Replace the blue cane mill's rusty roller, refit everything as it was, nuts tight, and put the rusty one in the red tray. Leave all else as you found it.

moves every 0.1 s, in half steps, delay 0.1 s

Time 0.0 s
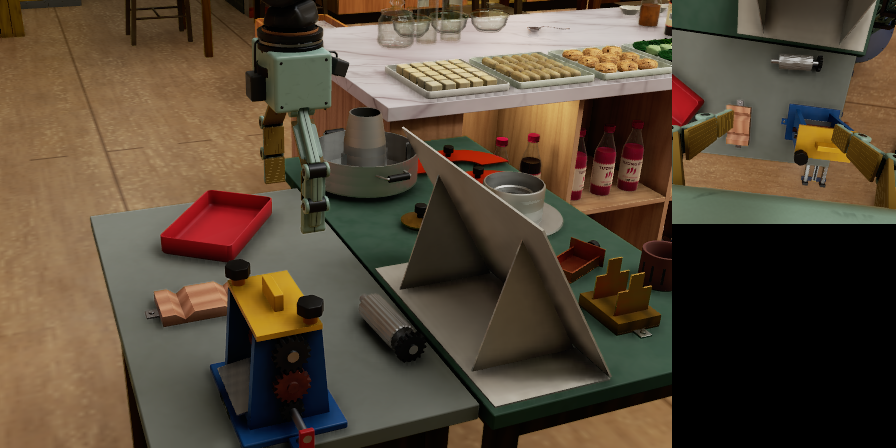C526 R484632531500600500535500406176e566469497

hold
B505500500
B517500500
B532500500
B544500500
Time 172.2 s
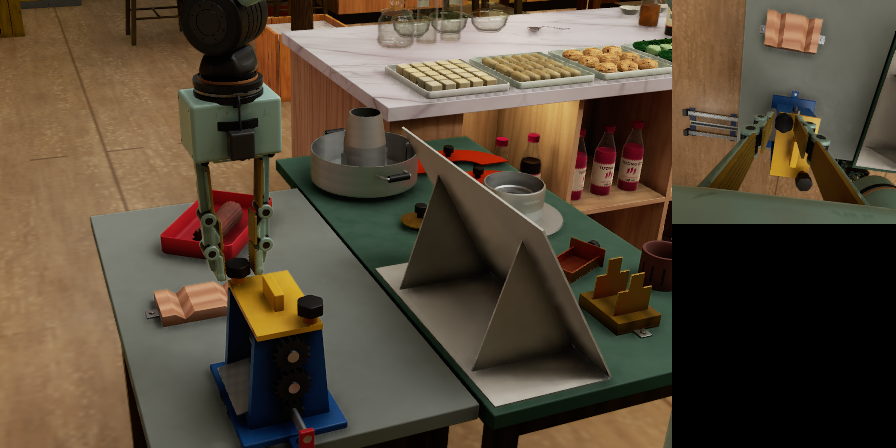C526 R466643509500600500592500540041e539470483

R500500500500502500480
hold
R500500500500500500500
hold
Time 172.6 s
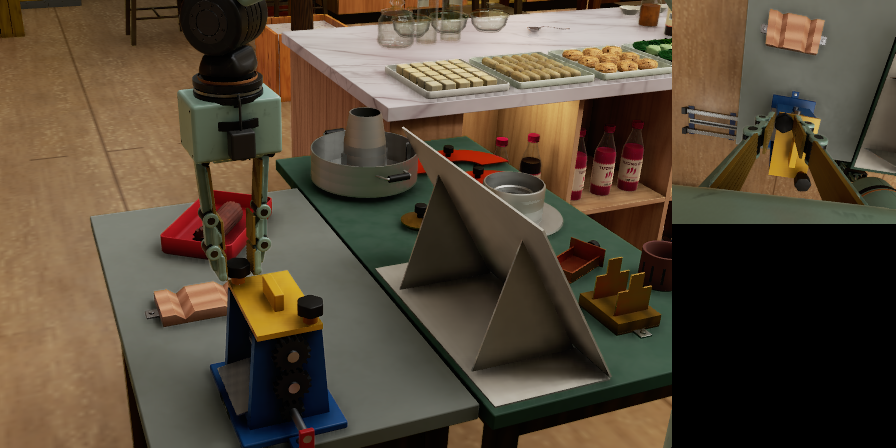C526 R466643509500600500592500540035e539470483

hold
hold
hold
hold
R500500500500534500500
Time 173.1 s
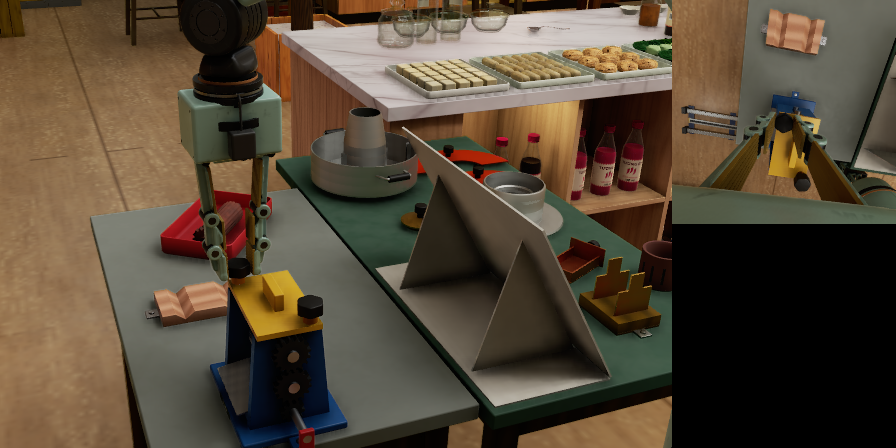C526 R466643509500600500592500540034e539470482

R500500500500568500500
R499500498500584500500
R499500498500584500500
R499500498500582500500
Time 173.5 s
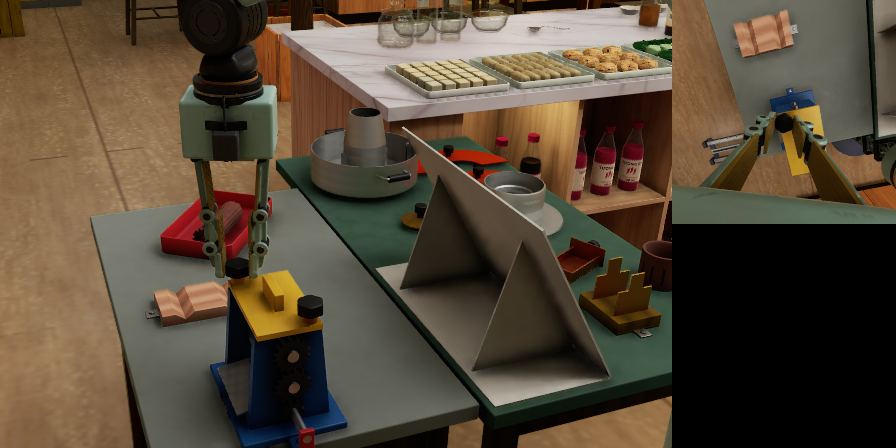C526 R466643509500600500599500485034e539470483

R500500500500582500500
R499500498500582500500
R499500498500582500500
R499500498500582500500
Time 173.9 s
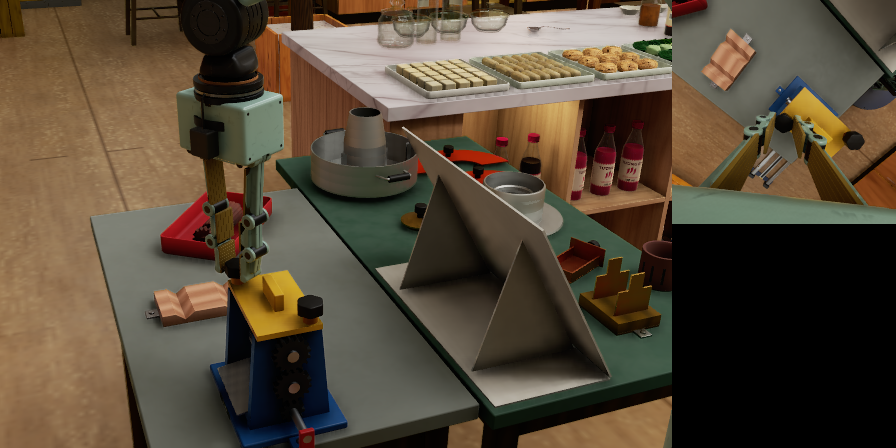C526 R466643509500600500566500425034e539470483

R497500500500582500500
R497500500500584500500
R497500500500584500500
R497500500500582500500
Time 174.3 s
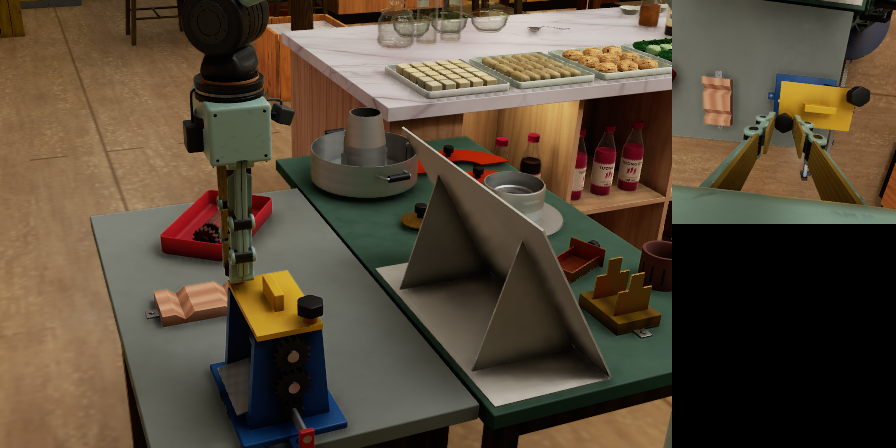C526 R466643509500600500510500401034e539470483

R497500500500582500500
R497500500500582500500
R497500500500584500500
R497500500500584500500
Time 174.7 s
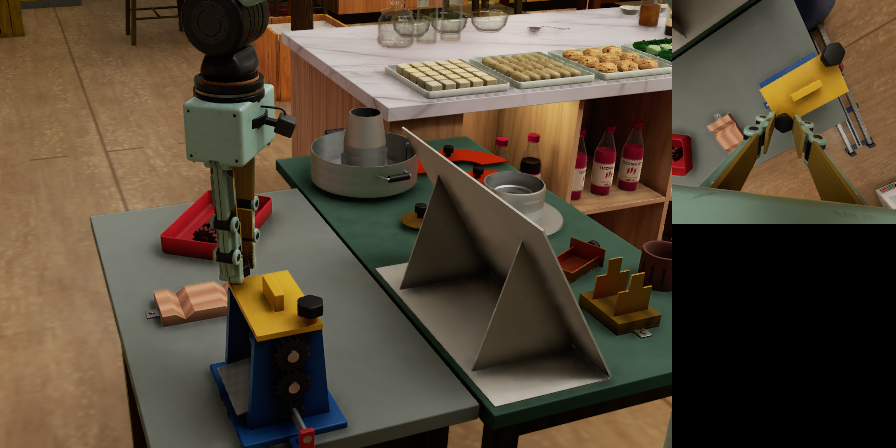C526 R466643509500600500450500413034e540470483

R498500501500582500500
R498500501500582500500
R498500501500582500500
R498500501500584500500
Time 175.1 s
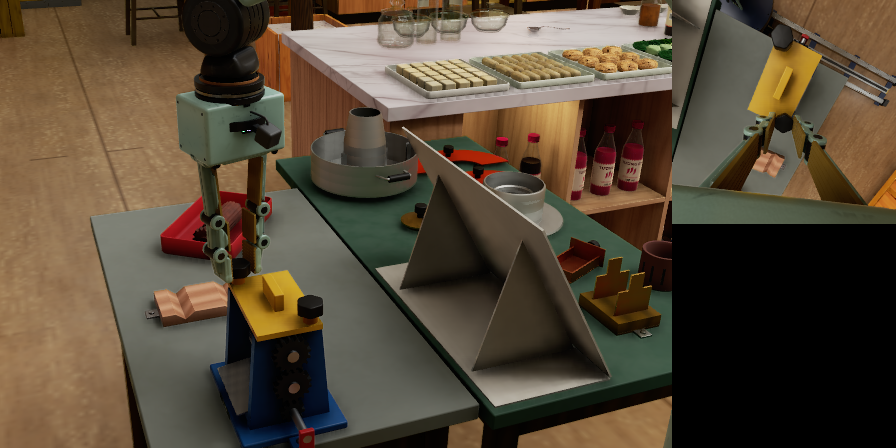C526 R466643509500600500413500451034e540470483

R498500501500584500500
R498500501500582500500
R498500501500582500500
R498500501500582500500
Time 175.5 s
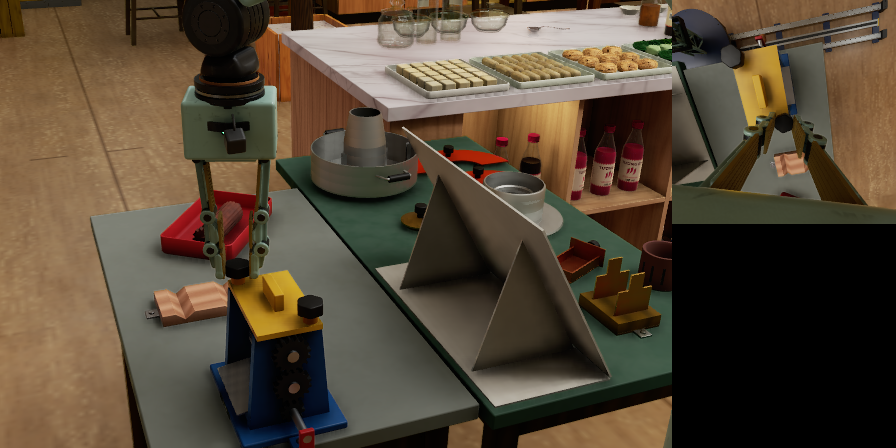C526 R466643509500600500401500511034e540470482

R498500501500584500500
R498500501500582500500
R498500501500582500500
R498500501500582500500
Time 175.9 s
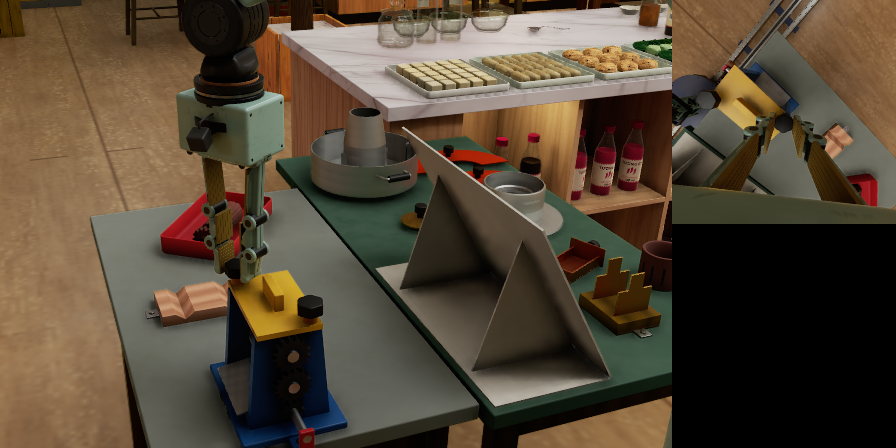C526 R466643509500600500425500566034e539470482

R500500500500584500500
R500500500500584500500
R500500500500582500500
R500500500500582500500
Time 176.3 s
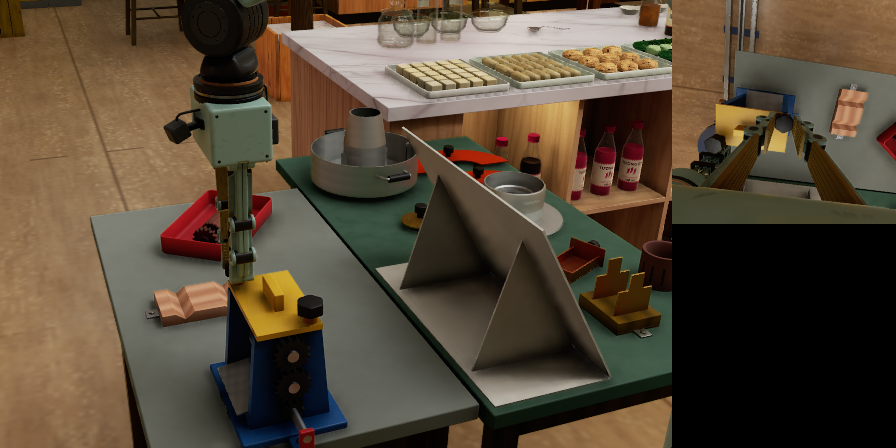C526 R466643509500600500478500598034e539470482

R500500500500572500510
R500500500500542500508
hold
hold
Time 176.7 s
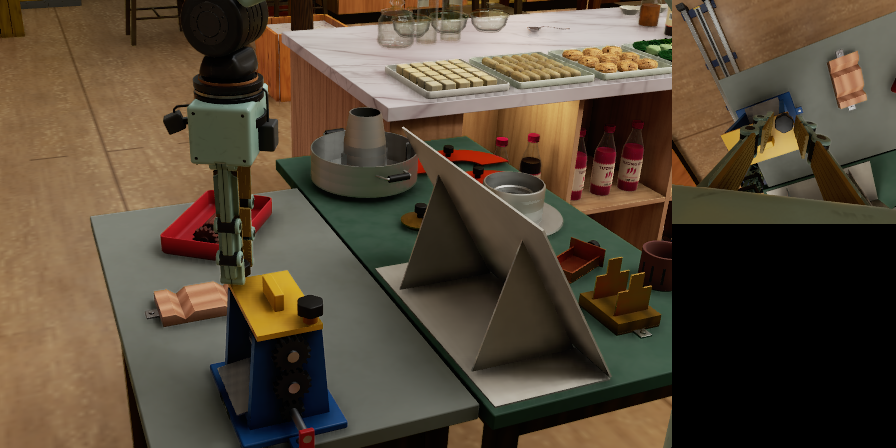C526 R466643509500600500512500599042e539470482

R500500500500488500500
R500500500500458500500
R500500500500430500500
R500500500500418500500
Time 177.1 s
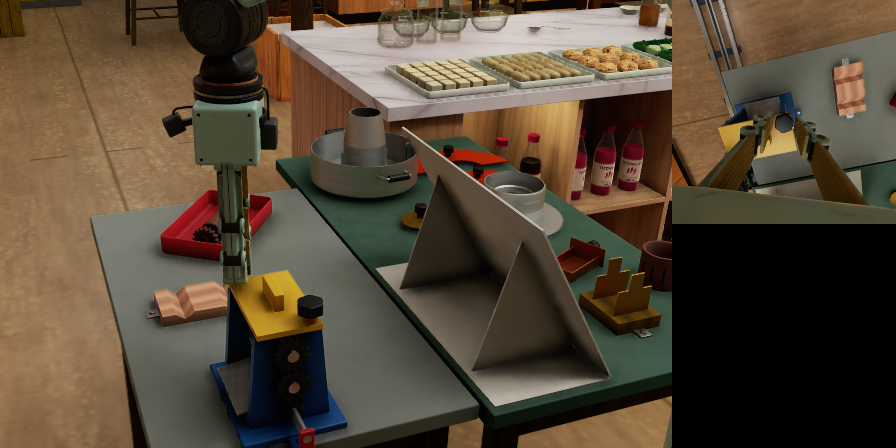C526 R466643509500600500476499597042e539470482

R500500500500416500500
R500500500499416498500
R500500500499418498500
R500500500500418500500
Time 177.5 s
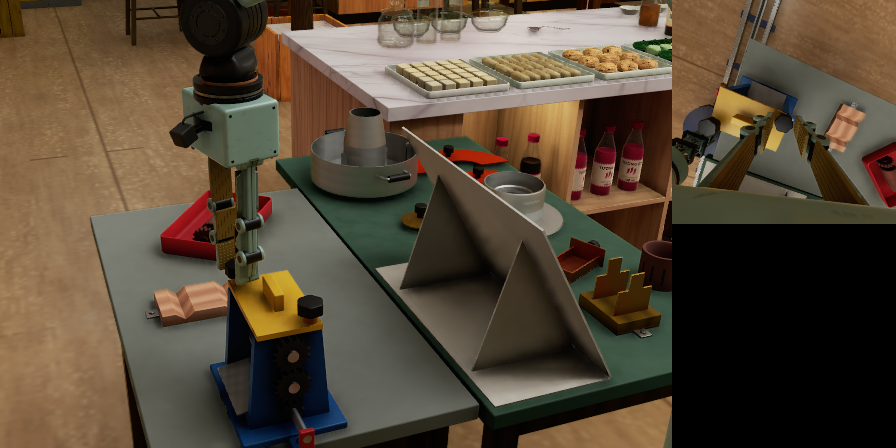C526 R466643509500600500429500571042e539470482

R500500500500418500500
R500500500500418500500
R498502501498418501500
R500500500498418501500
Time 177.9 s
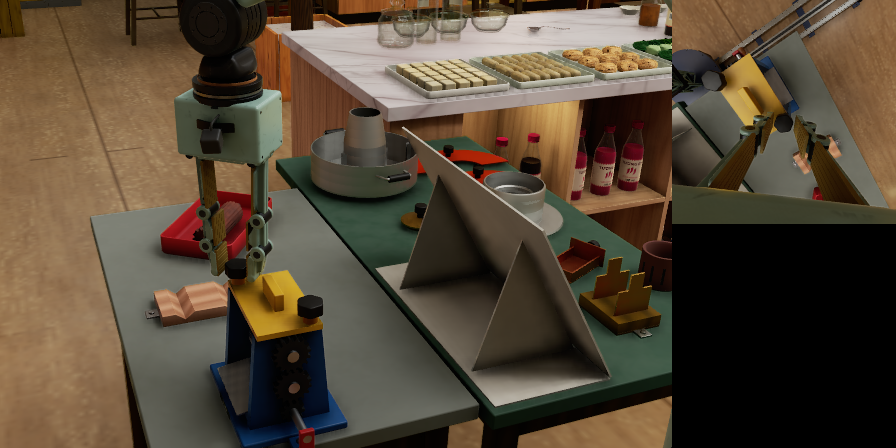C526 R466643509500600500400500509042e539470483

R500500500500418500500
R500500500500418500500
R500500500500416500500
R501500502500416500500
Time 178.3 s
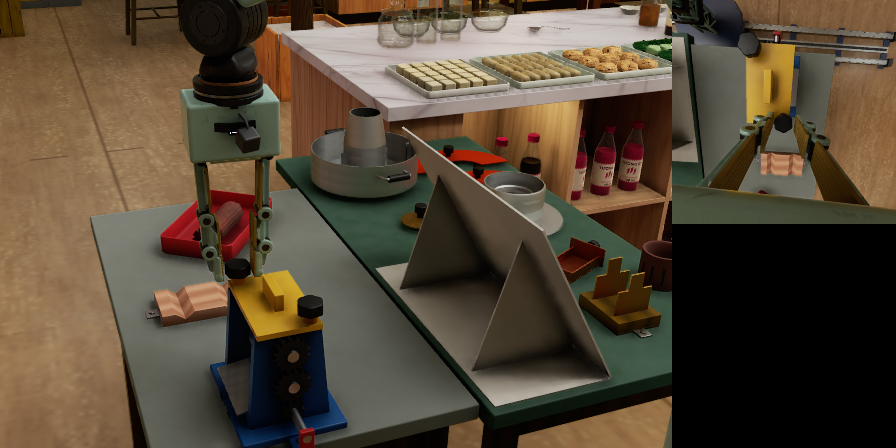C526 R466643509500600500410500456042e539470483

R500500500500418500500
R500500500500418500500
R500500500500418500500
R500500500500418500500
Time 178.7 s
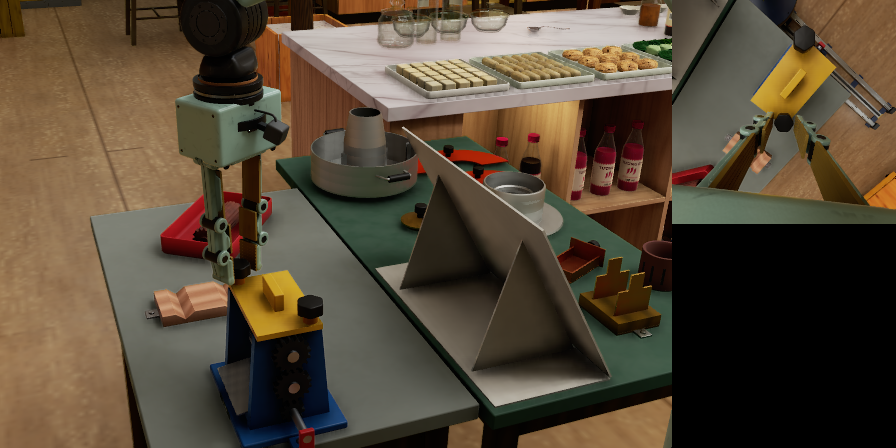C526 R466643509500600500452500412042e539470483

R500500500500418500500
R500500500500416500500
R500500500500418500500
R500500500500418500500
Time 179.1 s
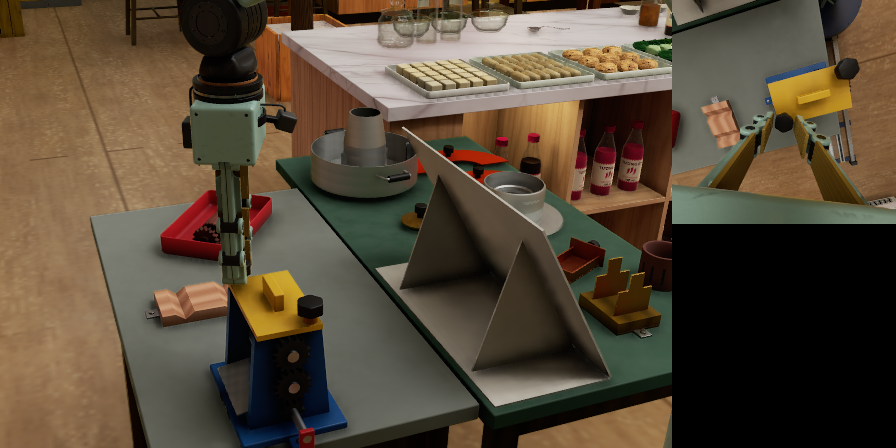C526 R466643509500600500512500401042e539470483

R500500500500418500500
R500500500500418500500
R500500500500418500500
R500500500500418500500
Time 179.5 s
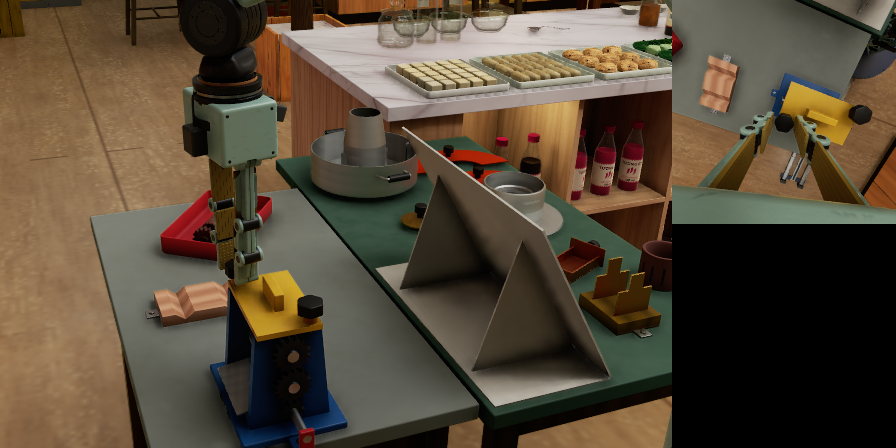C526 R466643509500600500567500426042e539470483

R500500500498418501500
R500500500498418501500
R500500500500416500500
R500500500500416500500
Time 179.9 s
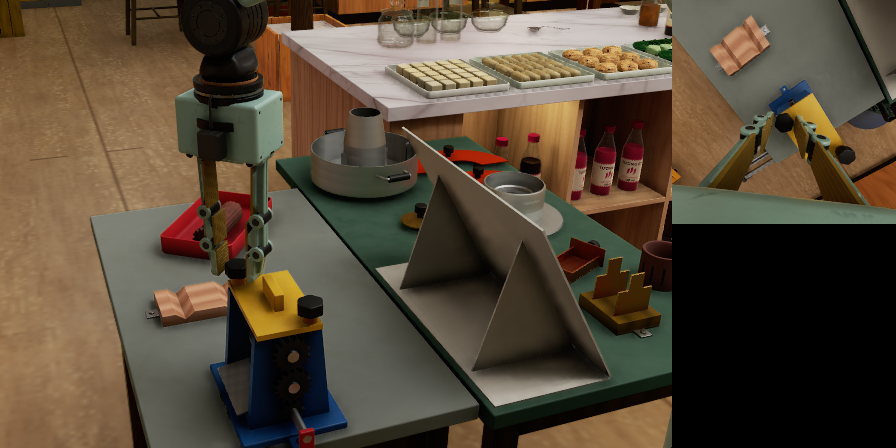C526 R466643509500600500598500479042e539470483

R500500500500418500500
R500500500500418500500
R500500500500434500500
R500500500500466500500
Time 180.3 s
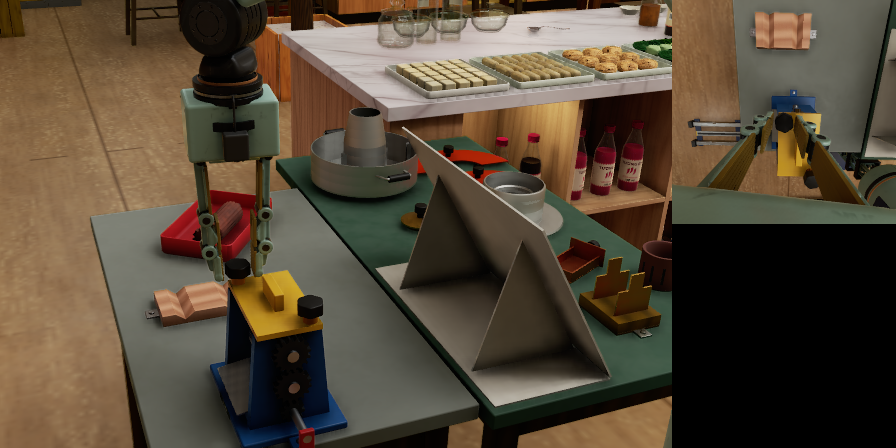C526 R466643509500600500593500536042e539470483

hold
hold
R500500500500500500479
hold
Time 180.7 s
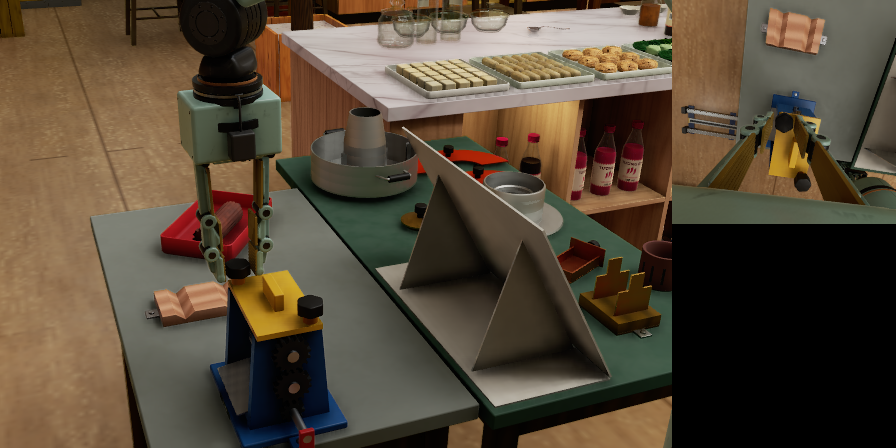C526 R466643509500600500592500540042e539470483

hold
hold
hold
hold
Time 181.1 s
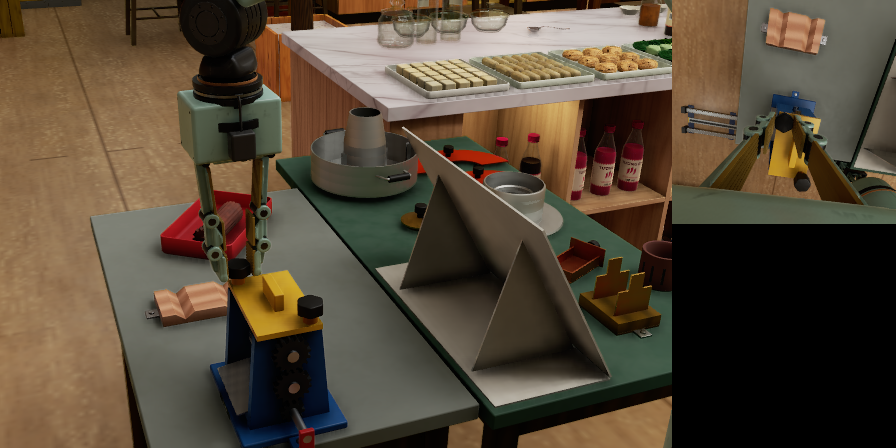C526 R466643509500600500592500540034e539470483

hold
hold
R498500501500536500500
R498500501500570500500
R498500501500582500500
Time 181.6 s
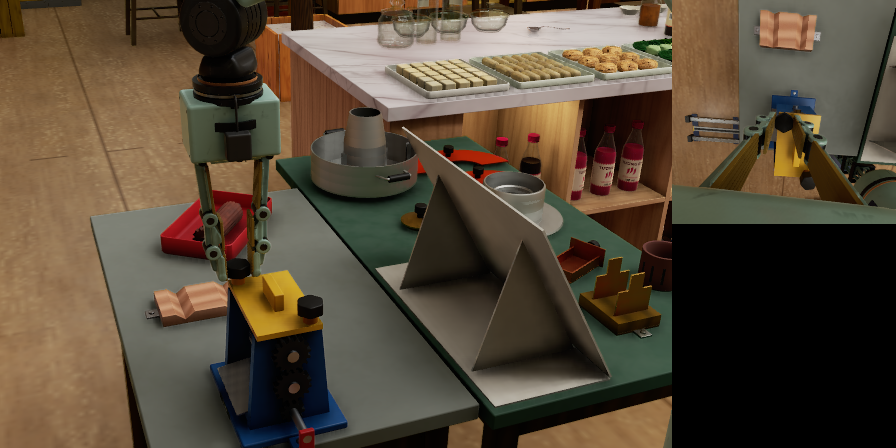C526 R466643509500600500599500516034e539470483

R498500501500582500500
R500500500500584500500
R500500500500584500500
R500500500500582500500
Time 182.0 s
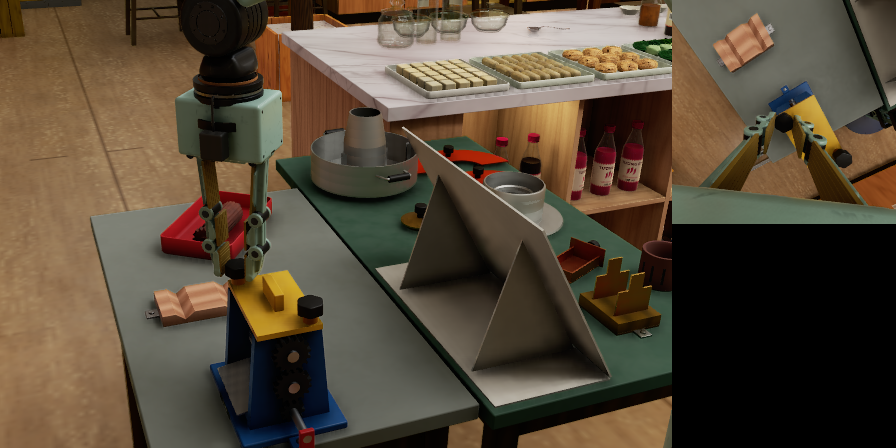C526 R466643509500600500590500456034e539470483

R500500500500582500500
R500500500500584500500
R500500500502584499500
R500500500502582499500
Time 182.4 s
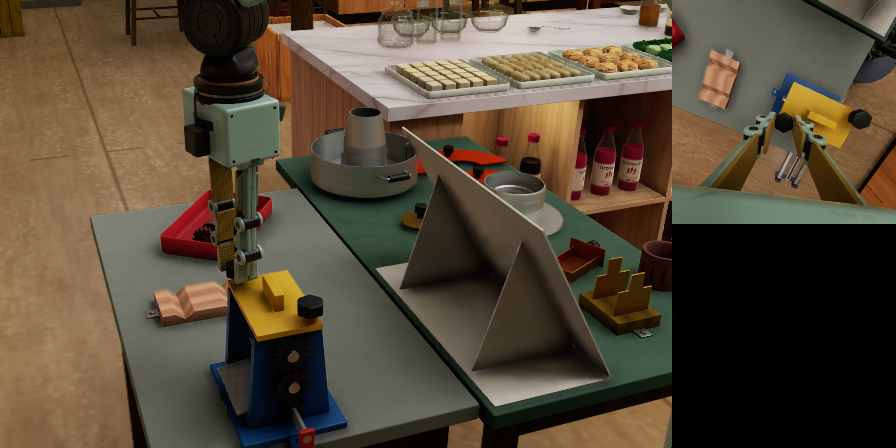C526 R466643509500600500547500412034e539470483

R500500500500582500500
R500500500500582500500
R500500500500584500500
R500500500500584500500
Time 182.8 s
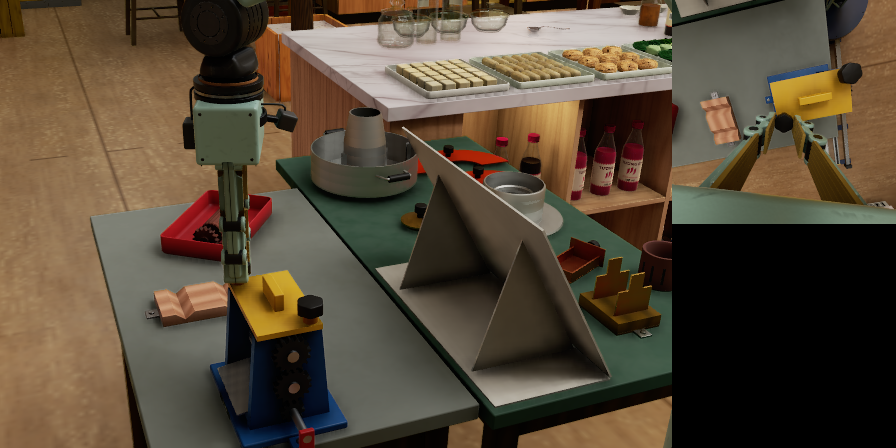C526 R466643509500600500487500401034e539470483

R500500500500582500500
R500500500500582500500
R500500500500582500500
R500500500500582500500
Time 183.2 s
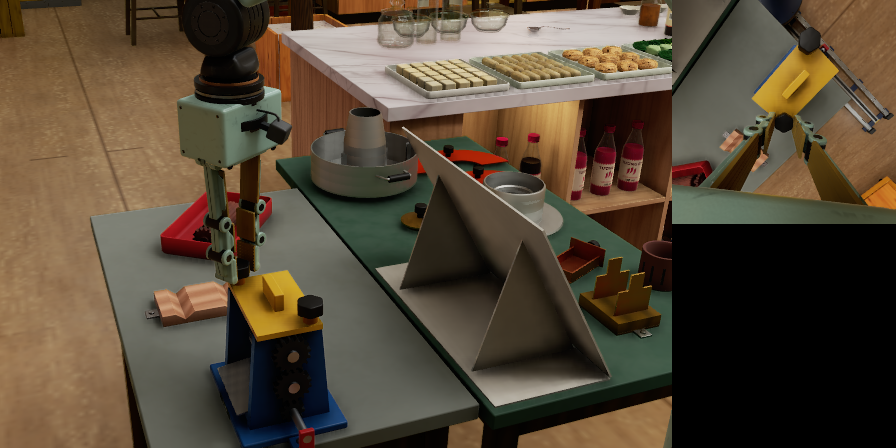C526 R466643509500600500432500426034e539470483

R500500500500584500500
R500500500500582500500
R499500498500582500500
R499500498499584498500
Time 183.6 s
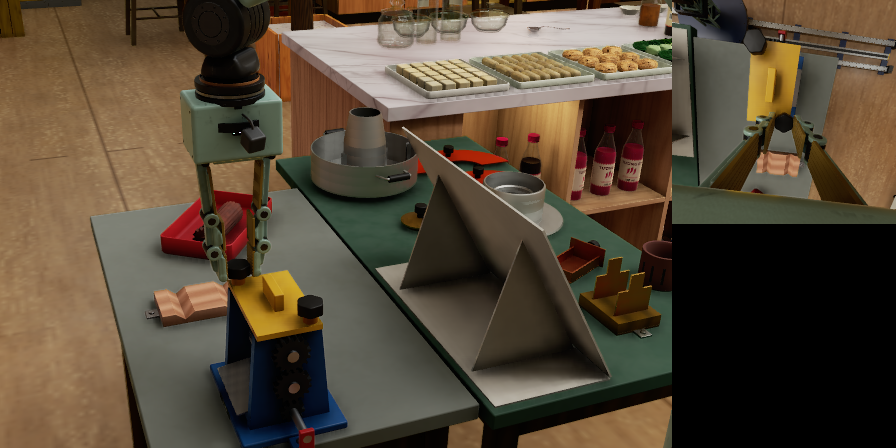C526 R466643509499600500402499480034e539470483

R500500500499584498500
R500500500499582498500
R499500498499582498500
R499500498499584498500
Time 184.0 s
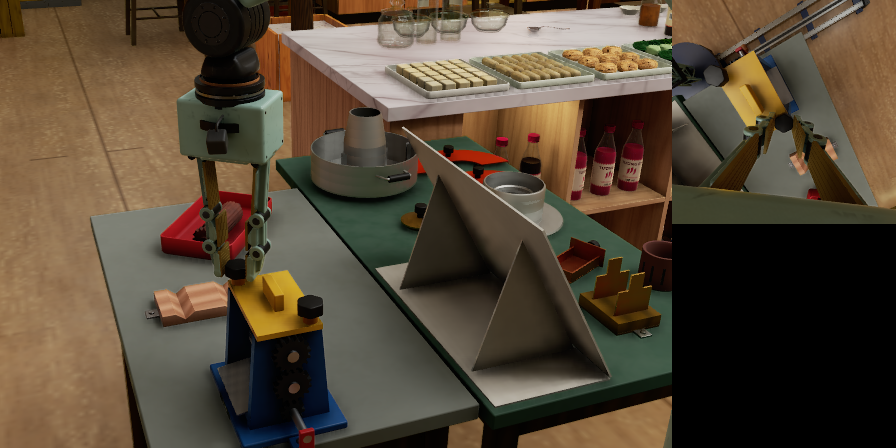C526 R466643509500600500412499547034e539470482

R499500498499582498500
R498500501499582498500
R498500501499584498500
R497500500499584498500
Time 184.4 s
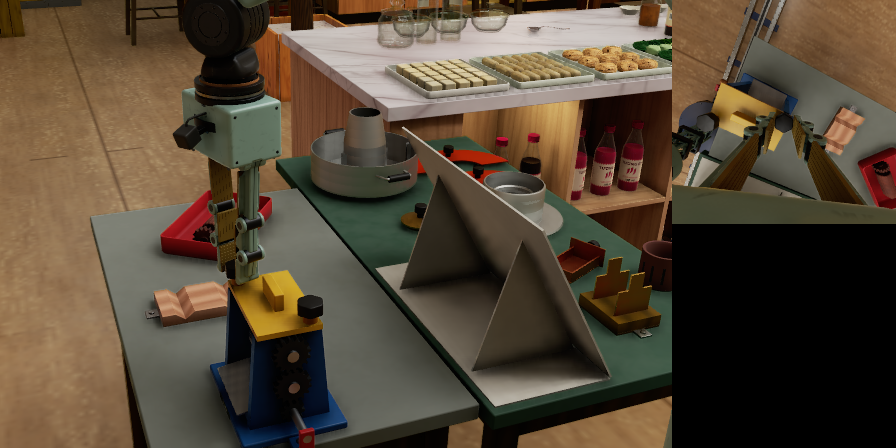C526 R466643509500600501449499586034e539470482

R497500500499582498500
R497500500500582500500
R498500501498572501510
R498500501498542501507
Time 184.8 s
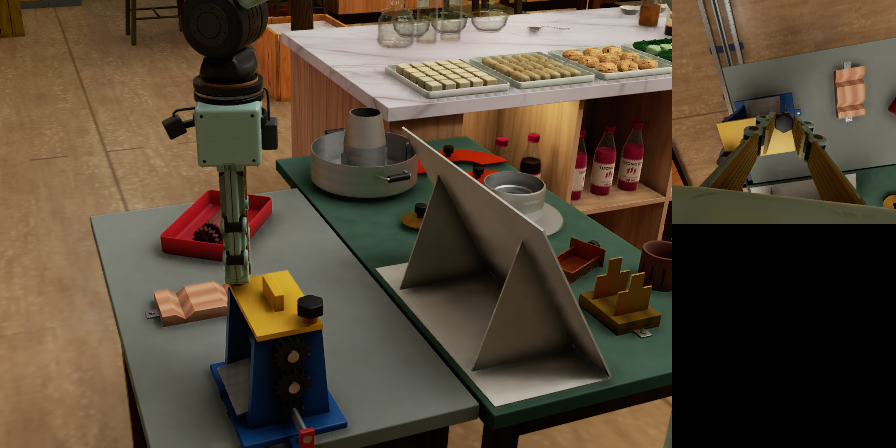C526 R466643509500600500506500600034e539470482

hold
hold
R500500500500488500500
R500500500500458500500
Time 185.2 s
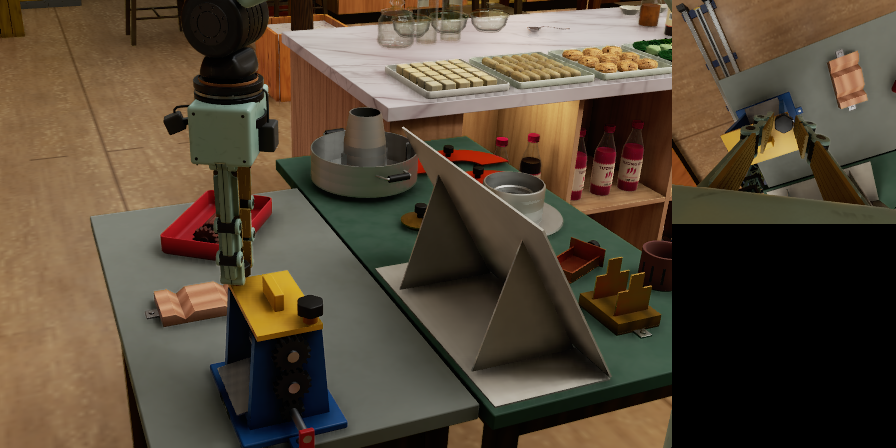C526 R466643509500600500505500600041e539470483

R500500500500430500500
R500500500500418500500
R500500500500418500500
R500500500500418500500
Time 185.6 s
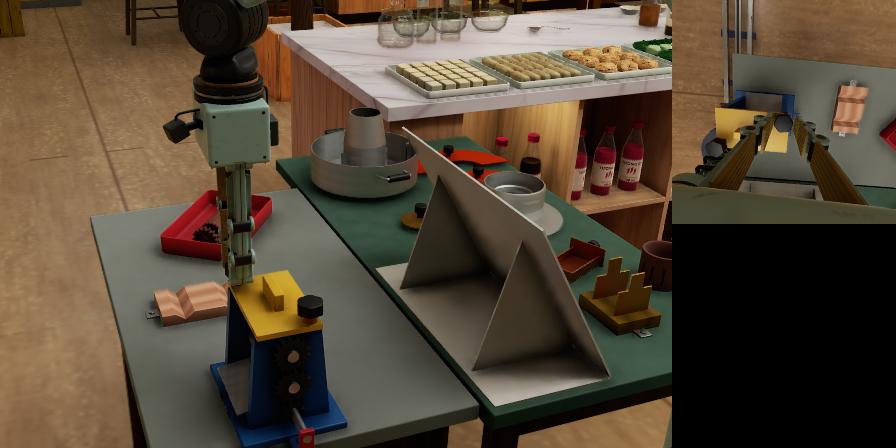C526 R466643509500600500455500589041e539470483

R500500500500416500500
R500500500500416500500
R500500500500418500500
R500500500500418500500
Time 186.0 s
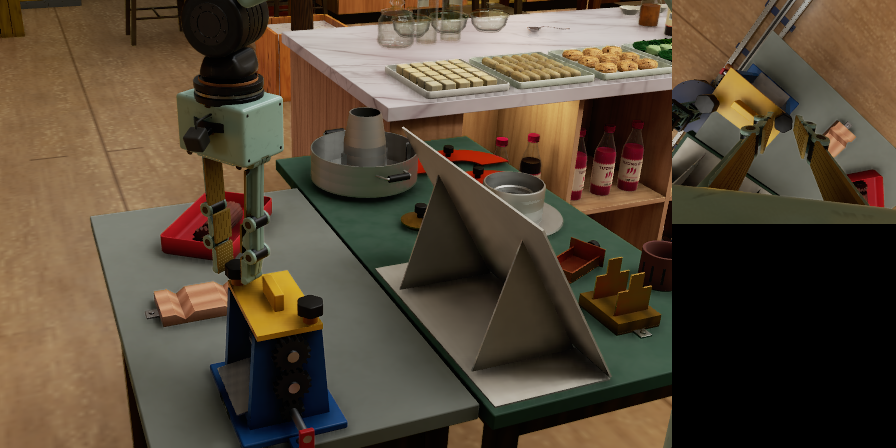C526 R466643509500600500411500546041e539470483

R500500500500418500500
R500500500500418500500
R500500500500418500500
R500500500500418500500
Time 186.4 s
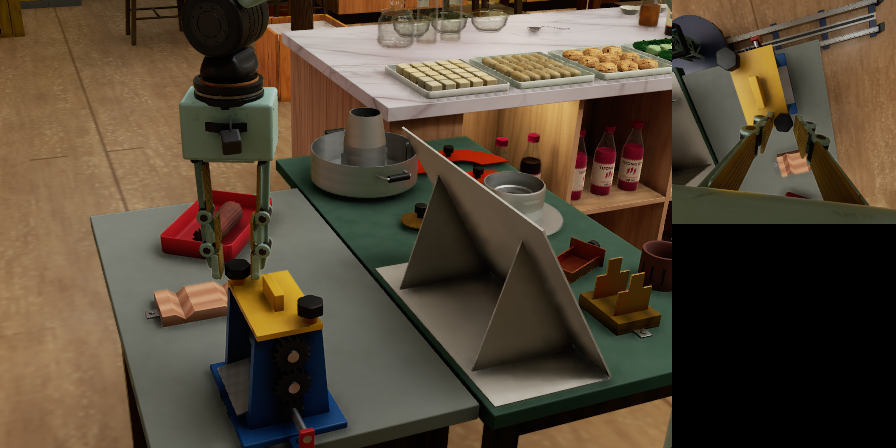C526 R466643509500600500401500486041e539470483

R500500500500418500500
R500500500500418500500
R500500500500418500500
R500500500500418500500
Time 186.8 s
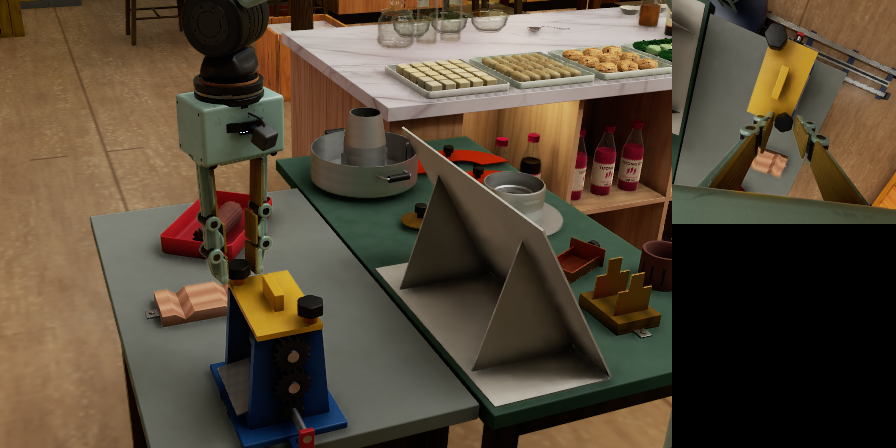C526 R466643509500600500427500431041e539470483

R500500500500416500500
R500500500500416500500
R500500500500418500500
R500500500500418500500
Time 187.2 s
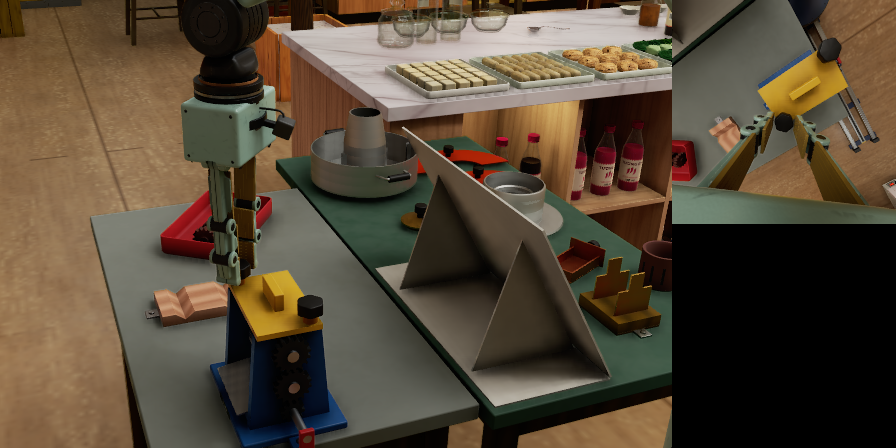C526 R466643509500600500489500401041e539470483

R500500500500418500500
R500500500500418500500
R500500500500418500500
R500500500500418500500
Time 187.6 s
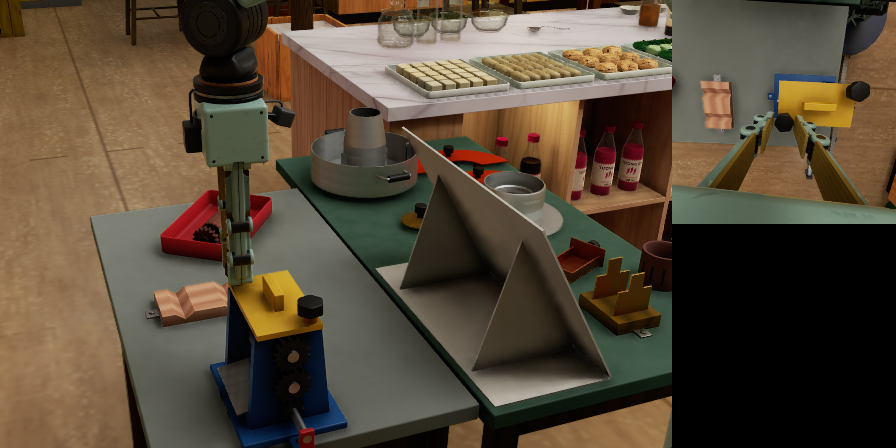C526 R466643509500600500542500409041e539470483

R500500500500416500500
R500500500500418500500
R500500500500418500500
R500500500500418500500
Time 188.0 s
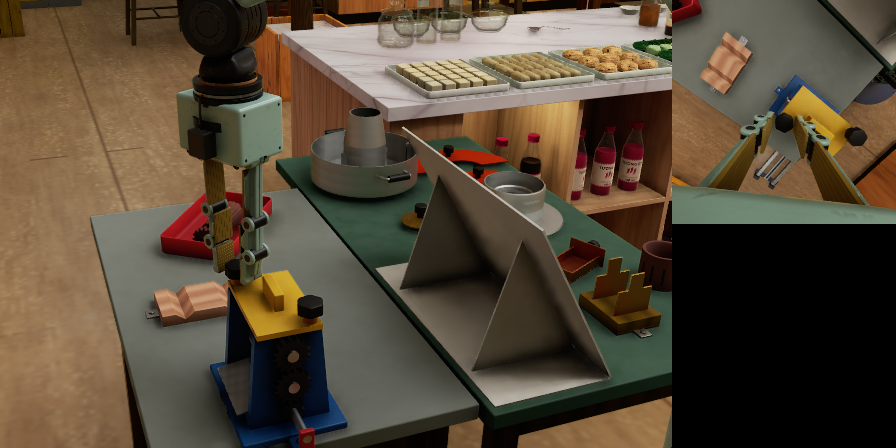C526 R466643509500600500587500450041e539470483

R500500500500418500500
R500500500500418500500
R500500500500418500500
R500500500498418501500
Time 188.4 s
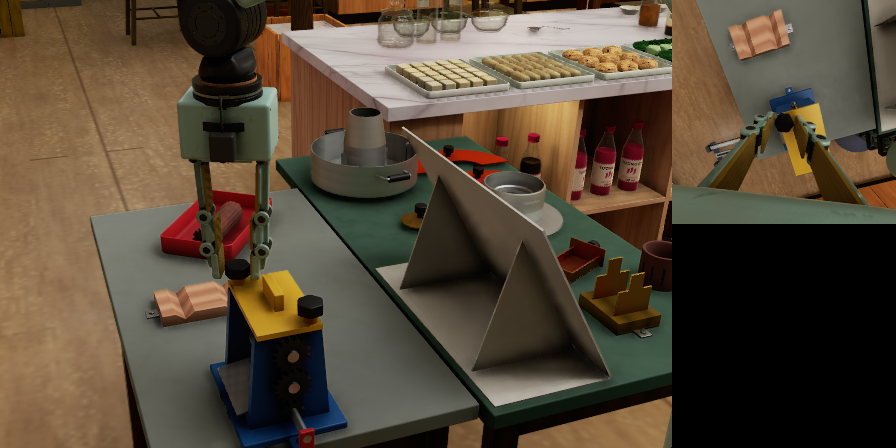C526 R466643509500600500600499510041e539470483

R500500500498432501500
R500500500500464500500
hold
hold
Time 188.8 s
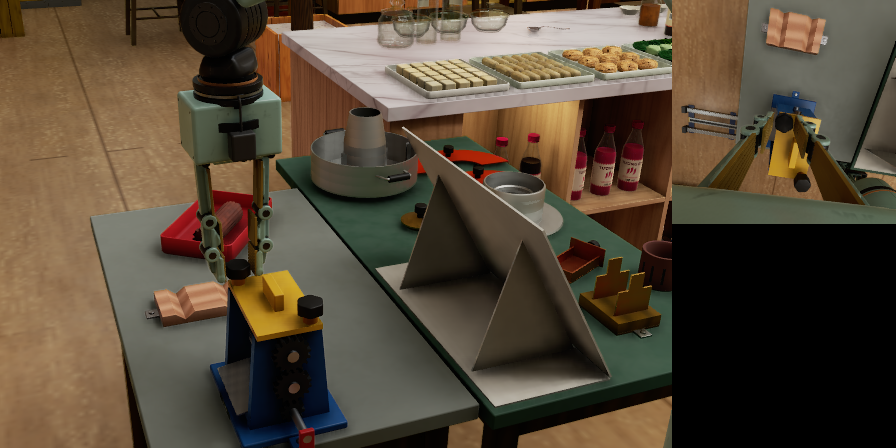C526 R466643509500600500591500541041e539470483

R500500500500502500480
R500500500
hold
hold
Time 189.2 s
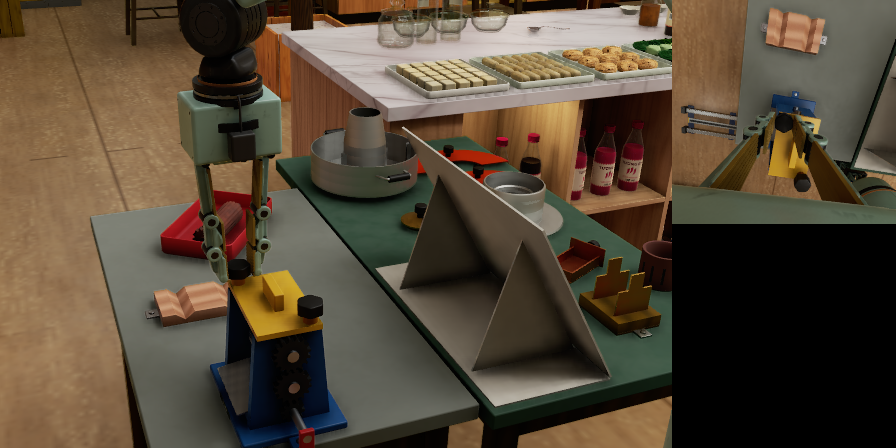C526 R466643509500600500592500540034e539470483

hold
hold
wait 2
R500500500500534500500
R500500500500568500500
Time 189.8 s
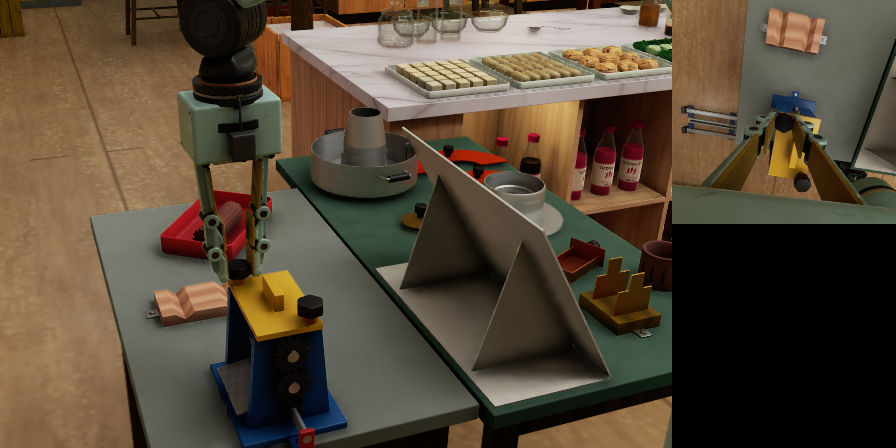C526 R466643509500600500593500538034e539470483

R500500500500582500500
R500500500500580500500
R500500500500580500500
R500500500500580500500
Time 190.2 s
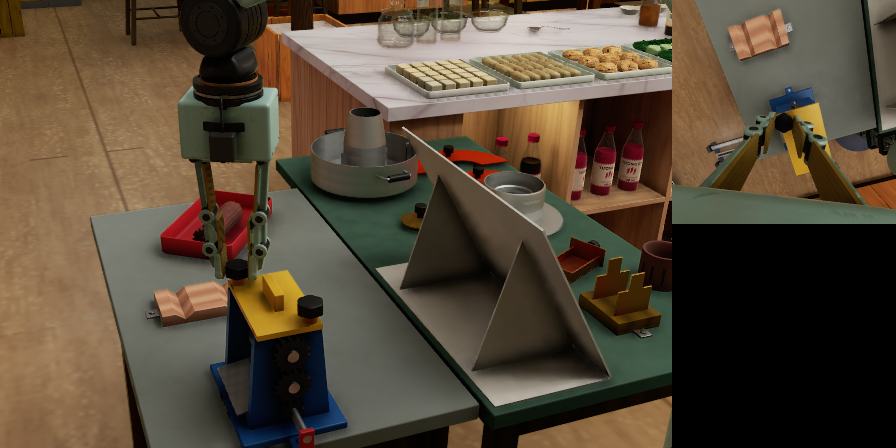C526 R466643509500600500596500471034e539470483

R500500500500580500500
R500500500500580500500
R500500500500582500500
R500500500502582499500
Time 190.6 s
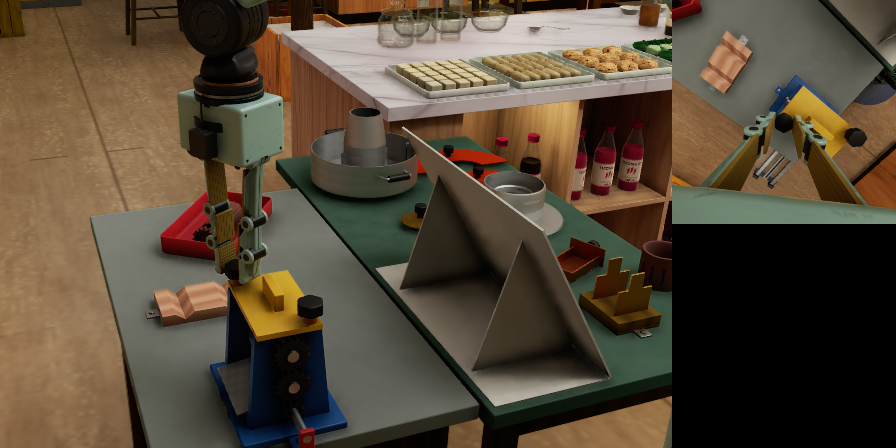C526 R466643509500600500568500427034e539470483

R500500500502580499500
R500500500500580500500
R500500500500580500500
R500500500500580500500
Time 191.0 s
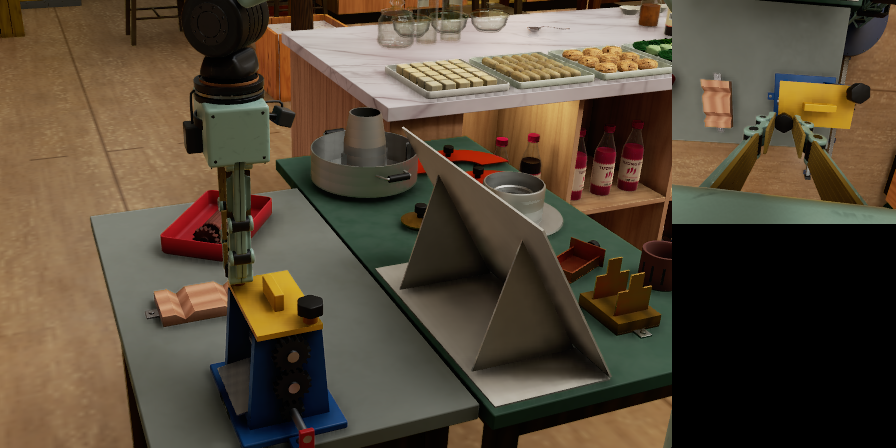C526 R466643509500600500507500400034e539470483

R500500500500582500500
R500500500500582500500
R500500500500580500500
R500500500500580500500
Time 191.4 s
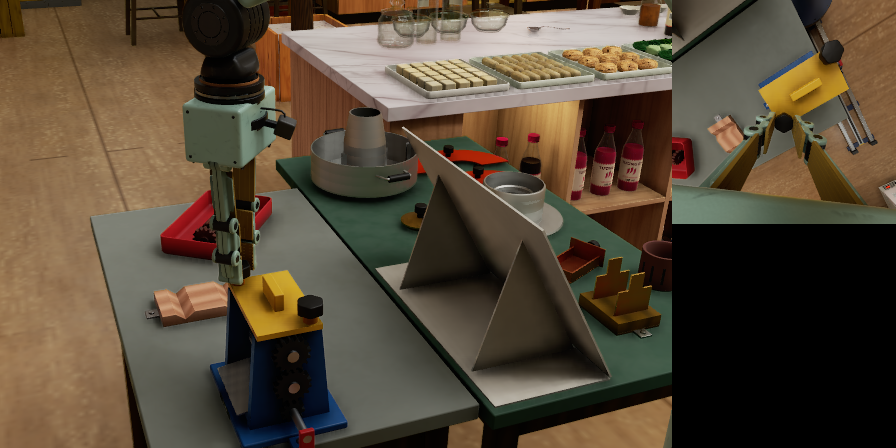C526 R466643509500600500455500411034e539470483

R500500500500580500500
R500500500500582500500
R498500501499582498500
R498500501499582498500
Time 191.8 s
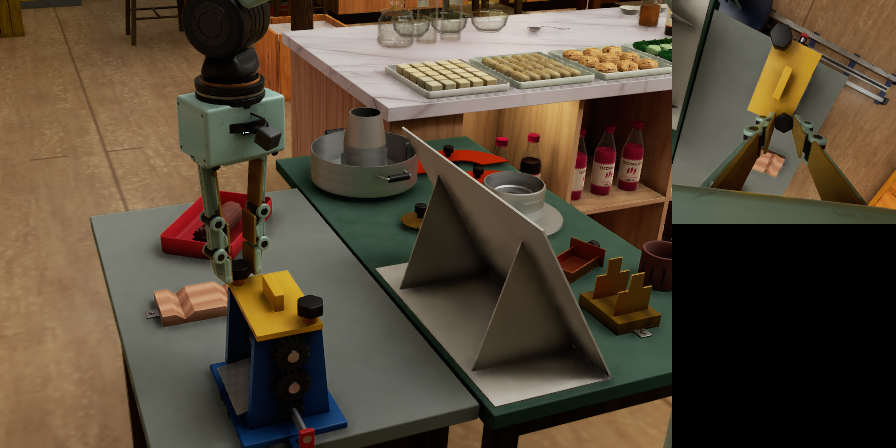C526 R466643509499600500412500452034e539470483

R500500500500580500500
R500500500502580499500
R500500500500580500500
R498500501500582500500
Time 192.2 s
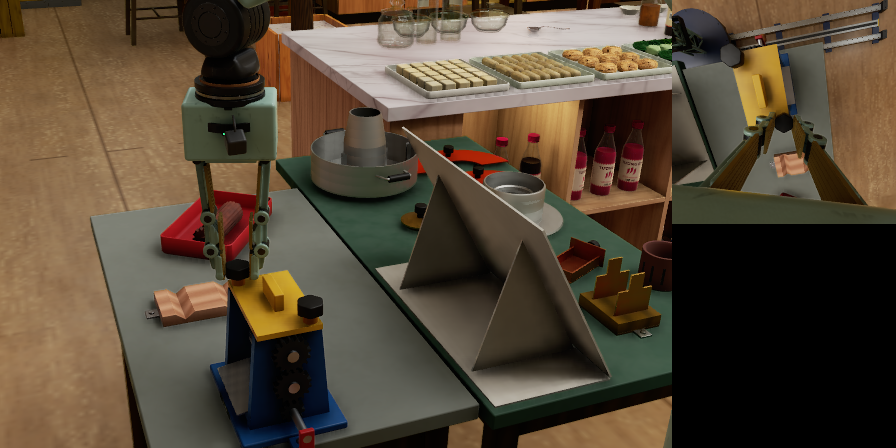C526 R466643509499600500402499518034e539470483

R498500501499582498500
R498500501499582498500
R500500500499580498500
R500500500499580498500
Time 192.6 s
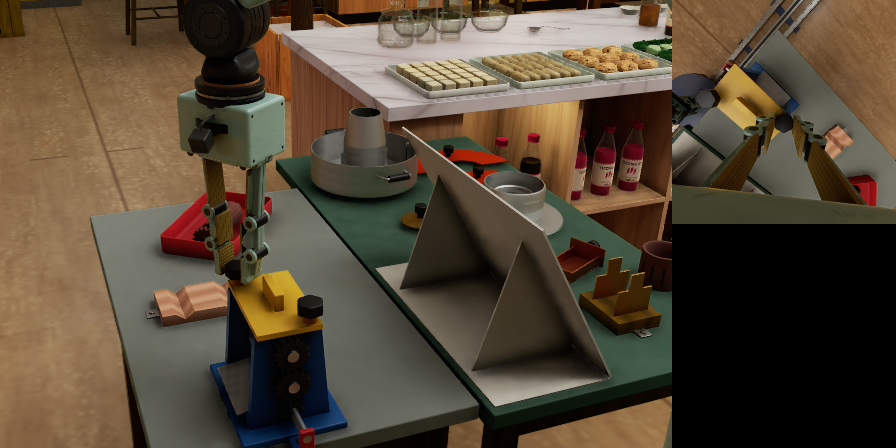C526 R466643509499600500429499570034e539470483

R498500501499582498500
R498500501499586498500
R498500501499566498500
R500500500499536498500
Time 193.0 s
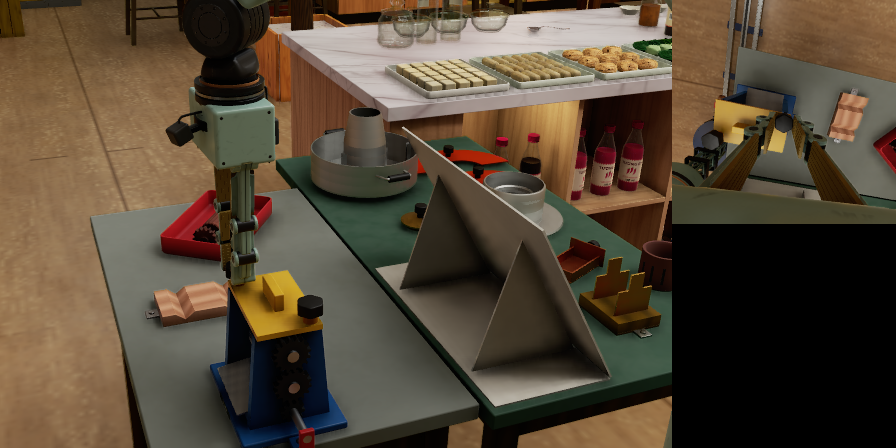C526 R466643509500600500469500595034e539470483

R500500500
hold
R500500500501510502511
hold
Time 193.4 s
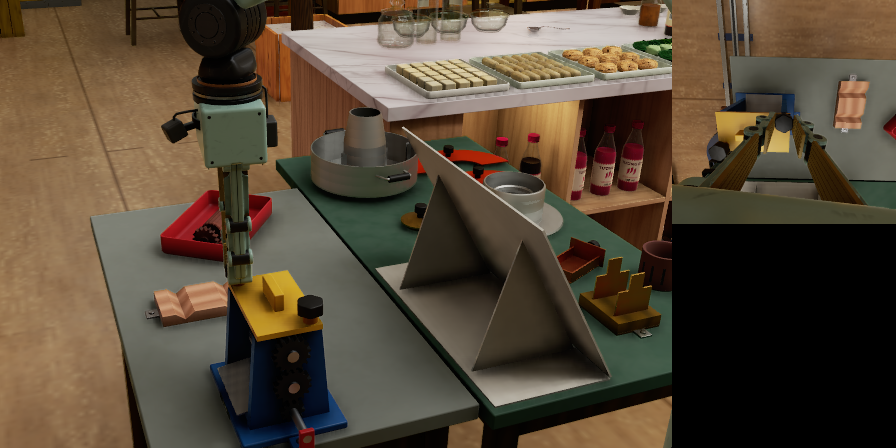C526 R466643509500600500475500597034e539470483

hold
hold
R500500500500504500500
hold
